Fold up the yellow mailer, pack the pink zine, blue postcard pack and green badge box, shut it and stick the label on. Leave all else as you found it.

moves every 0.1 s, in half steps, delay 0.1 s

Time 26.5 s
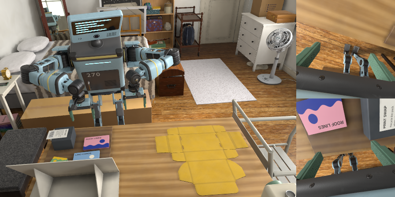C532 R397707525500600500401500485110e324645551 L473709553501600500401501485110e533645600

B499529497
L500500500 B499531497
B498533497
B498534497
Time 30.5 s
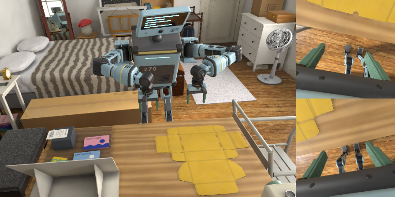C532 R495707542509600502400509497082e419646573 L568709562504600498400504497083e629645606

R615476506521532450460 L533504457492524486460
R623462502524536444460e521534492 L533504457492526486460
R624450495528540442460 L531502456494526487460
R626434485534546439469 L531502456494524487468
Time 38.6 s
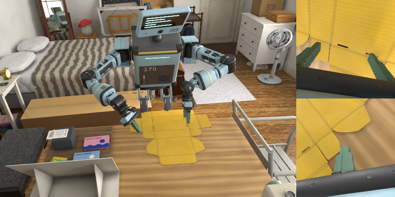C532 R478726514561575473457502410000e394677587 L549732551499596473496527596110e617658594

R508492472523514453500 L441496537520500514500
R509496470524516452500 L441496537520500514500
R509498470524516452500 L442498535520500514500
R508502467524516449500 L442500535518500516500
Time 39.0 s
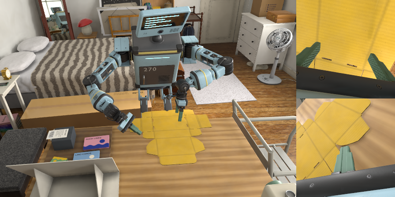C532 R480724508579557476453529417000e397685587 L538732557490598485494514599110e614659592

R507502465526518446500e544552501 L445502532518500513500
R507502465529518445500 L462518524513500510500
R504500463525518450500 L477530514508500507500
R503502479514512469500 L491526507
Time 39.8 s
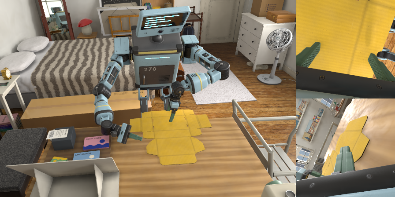C532 R481725498594516470468571437000e412700587 L525736565479598498494500600110e608665589

L500502500
L500516500
L499530502498500499500e492510498
L499526502488500500500e500502500
L498512499477500500500e503500502
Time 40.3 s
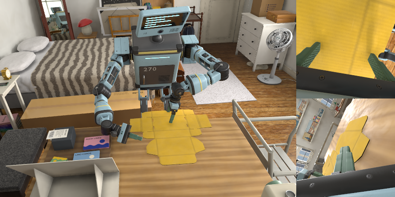C532 R481725498594516470468571438000e412700587 L525740565479598498494501600110e608667589

L500508500471500499500
L501508503469500498500
L502510501471500499500
L500510500471500499500
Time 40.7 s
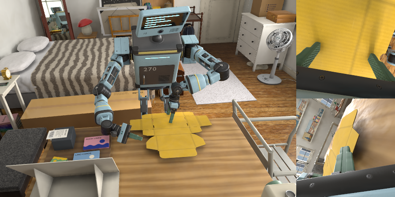C532 R481725498594516470468571438000e412700587 L525742565481595476494523597110e609668590

L501510498471500499500
R503500499 L498508499473500498500
R521500501 L499504497482500499500e494508499
R541500501
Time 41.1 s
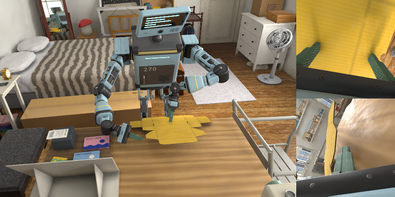C532 R481725498594516470468571438000e412700587 L525744565482589459494541591110e609672590

R552500503 L501500498
R552502503
R551500505
R549500504 L500500500503500499500
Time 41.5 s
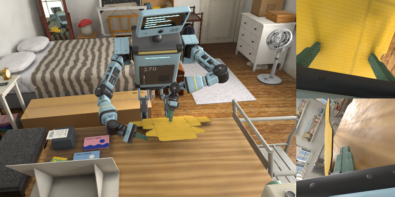C532 R492725498594516470468571438000e417701586 L525744564482588456494544590110e608672590

R529500501 L500496500512500500500
L500494500522500502500
L500492500529500501500
L500492500531500502500
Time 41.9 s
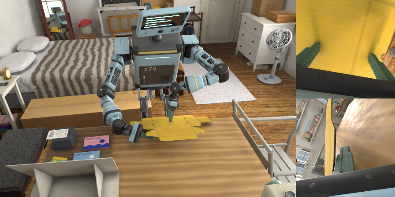C532 R498725499594516470468571438000e418702586 L525743565481592466494533594110e609668590

L501494498531500502500
L499494497531500502500
L500496496532500501500
L500498496531500500500
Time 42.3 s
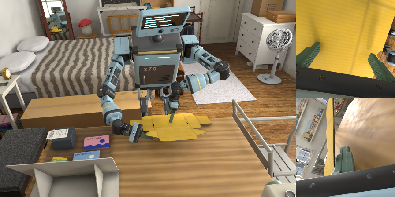C532 R498725499594516470468571438000e418702586 L525740565480597488494511599109e608665589

L500498496531500500500
L501500494532500501500
L501502494533500503500
R500496500499498502500 L501504494531500502500
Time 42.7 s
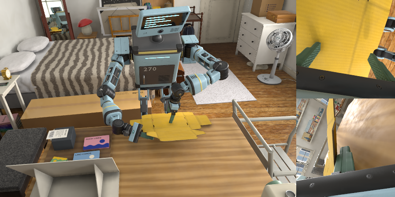C532 R498725499594516470468571438000e418702586 L525738565479597509494490599109e606666588

R502480513487488506500 L500508496521500501500
R501462529474474512500
R504458540467468515500
R505464545467466515500
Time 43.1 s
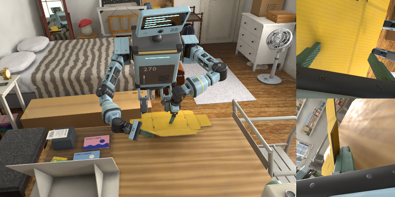C532 R498721502596518477471563428000e416700585 L525737564478596519494479598108e605667587

R504472551468466514500
R504476556468466514500e475478499
R504484563467466515500
R505490569468466518500
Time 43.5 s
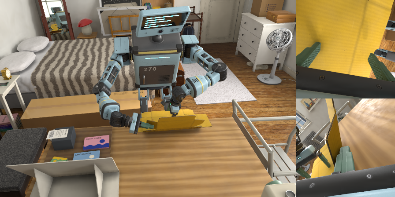C532 R498713514596527497487537408000e410694585 L525737564478596519493479598109e604667587

R504500570470466519500
R504506570471466517500
R504510575474466517500e478486505
R501508568478470513500e478486505
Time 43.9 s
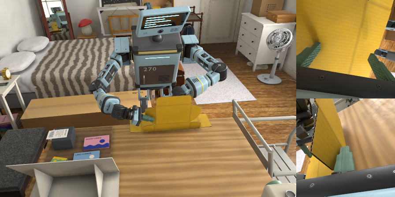C532 R498713527592539511504517402000e406692586 L525737564478596519493479598109e604667587

R498502511497494501500
R494498448520522491500
R477498418531534484500
R453498418533536480500
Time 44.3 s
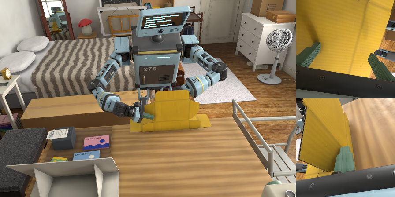C532 R498713528591539512505517402000e405692586 L525737564478596519493479598109e604667587

R433504422535536481500
R422512427532534486500e492502505
R426528448514522499500e489494503
R436538471498508515500
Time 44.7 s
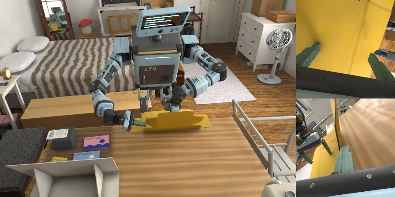C532 R485714514596528498487538408000e405694587 L525737564478596519493479598109e604667587

R456542495485494526500
R474544512473484533500
R485544521469480535500
R485542521469478535500
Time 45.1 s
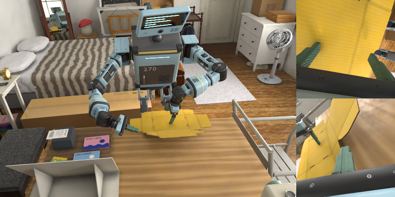C532 R475724512589546497485523404000e402691588 L525737564478596519493479598109e604667587

R486544520471478536500
R490546520471480536500
R502550515476484528500e493492500
R514550511484488518500
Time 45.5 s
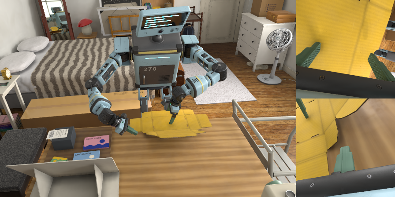C532 R473733517575566496496499400000e399689588 L525737564478596519493479598109e604667587

R514534504
hold
R500502500
R500500500500500500500
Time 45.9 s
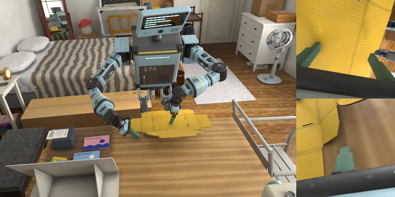C532 R475739518571570496500494400000e400689588 L525737564478596519494479598109e604667587

R504502500
R525500501
R548500506
R557496511500498500500
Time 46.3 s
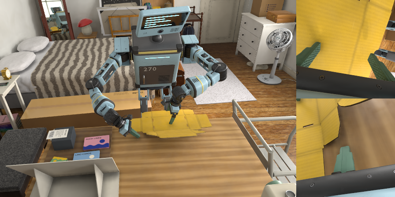C532 R479739518571570496501494400000e402690587 L525737564478596519493479598109e604667587

R549490520501498503500
R528476531500500512500
R514464539498500520500e478460494
R513460540499500529500 Le497500498
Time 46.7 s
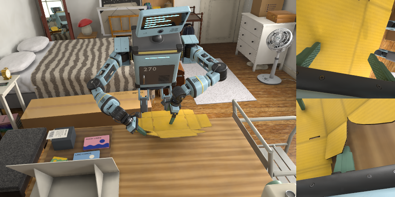C532 R486736522568573496501494400000e402688586 L525737564478596519493479598109e604667587

R516460535498500534500
R526464527496500537500
R537474520498500538500
R548480510499500537500
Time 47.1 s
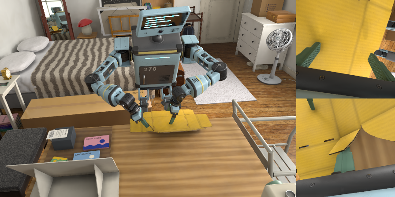C532 R491727531546589494503491400000e406676580 L525737564478596519493479598109e604666587

R552488499498500534500
R553502490499500529500
R554512484498500527500
R548526478498500522500
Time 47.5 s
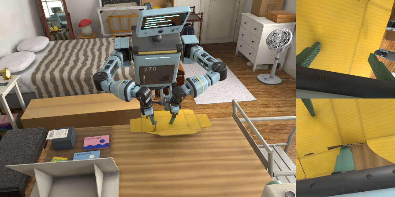C532 R502726531523597493505492400000e424671572 L525737564478596519493479598109e604666587

R545532476499500518500e583496487
R530534481500500512500
R514522488
R493486508499500497500
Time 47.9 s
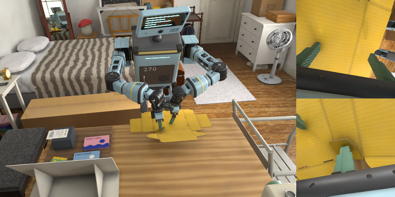C532 R510731527512599492506492401000e437671570 L525737564478596519493479598109e604666587

R476446528499500490500
R463418538501500487500
R460416539501500487500
R474444524501500491500e451472508
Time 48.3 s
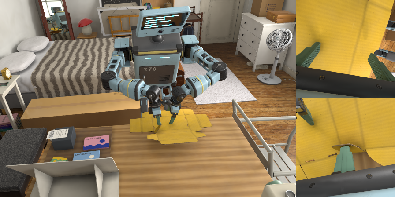C532 R506722532517598492506491401000e428668571 L525737564478596519493479598109e604666587

Re482486503
R500500500
hold
hold
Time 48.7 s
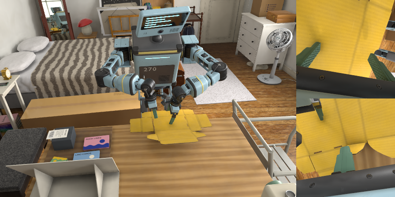C532 R503715535521597492505491401000e421665572 L525737564478596519493479598109e604666587

hold
R499500497
hold
R499502497
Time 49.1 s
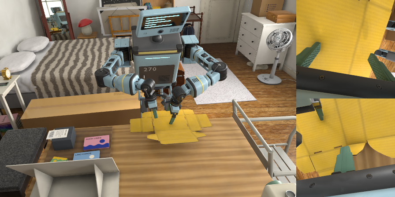C532 R503715535521597492505491401000e421664572 L525737564478596519493479598109e604666587

hold
hold
hold
R493502543494500499500 L499494502503500502460
R486504585489502498500 L501480498502500501460
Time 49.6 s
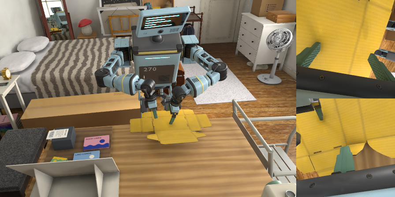C532 R502715538521597491505490401000e419665572 L525737564478596519493479598109e605666587

R486508604485502498500 L506478487495500504460
R495514605485502498500 L511488474489500507460
R509526601485502498500e489516507 L516498465485498510460
R520536594486504496500e509522501 L517504464485498510460
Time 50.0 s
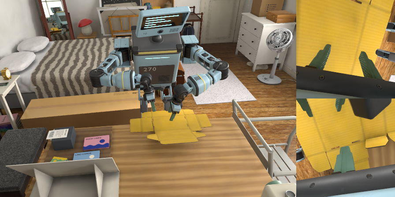C532 R501718557522596481503479402000e412666575 L527734560474596514494484599058e607665588

R531546589484504495500e529534494 L516504465483498509460
R537552585484504495500e547546491 L516506465483498509463
R541552583485504493500 L513508471486498508500
R542552581485504493500 L513514475487498506500
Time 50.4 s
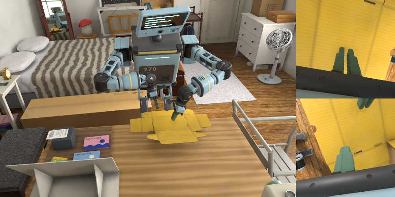C532 R508727576525592469500468405000e417673574 L530735553468595502493496600001e612666591

R542554581485504493500 L507520485
R539550575485504493500 L502522497
R525546543490502497500 L500522500
R509544508e512522507 L500518500
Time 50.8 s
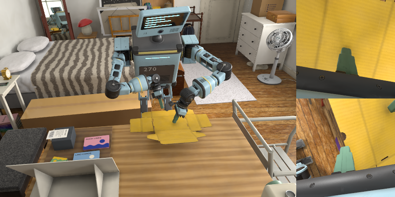C532 R516739593528587459495459409000e433688575 L532739550466594498492500600000e613668592

R499542490 L498518499
R498536487 L497518501
R500512481 L499520502
R502484473
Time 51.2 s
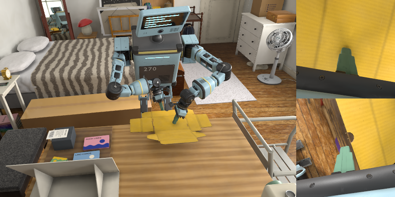C532 R517747591528586458495458409000e434692577 L532740550466594497492500600000e613669592

R500460472
R502448469 L499520502502500501500
R504444463e493456484
R506446455500500500500
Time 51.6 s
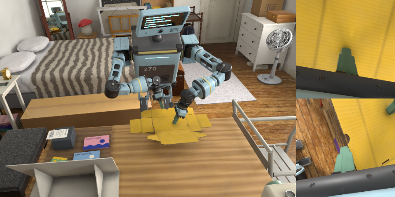C532 R516739587528587459496459409000e432687575 L532740549466594496492501600000e613669592

R508450449504500500500
R507460441507498500500
R508472437510498499500
R506484436512498500500
